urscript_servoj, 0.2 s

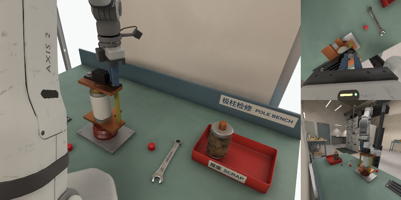R joints -70 24 104 0 52 60, 230 479 263, 0 -1 -100, 18 -98 1, 16. Torso joints 526. Base. Camera 162 -135 594, 25 79 -56, 95 -30 0
servoj([-1.2294, 0.4184, 1.8216, -0.0006, 0.9113, 1.0537])
rq_move(218)
set_torso([0.526])
set_base([0.000, 0.000, 0.0000])

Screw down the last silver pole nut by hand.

servoj([-1.2278, 0.4166, 1.8247, -0.0074, 0.9022, 1.5625])
rq_move(255)
